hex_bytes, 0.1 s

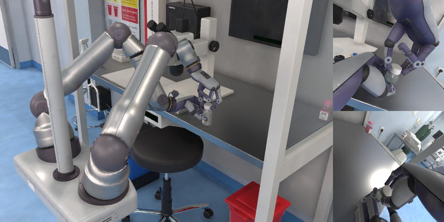R 178 606 1319, -1 100 -2, 84 0 -54, 32, tips 16 25 137, 25 74 138, 6 73 138, -11 28 71. L 173 655 1321, 82 52 -25, -37 14 -92, 35, tips 17 -26 137, 25 -77 138, 6 -77 138, -14 -71 134. Camera 1528, 0 44 90, 100 -1 0

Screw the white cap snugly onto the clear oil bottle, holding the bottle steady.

8008008008008008009AA7FF80D8008027E9800800800800800800828800800800800800800D097EC7FF800800800800800800800800800800
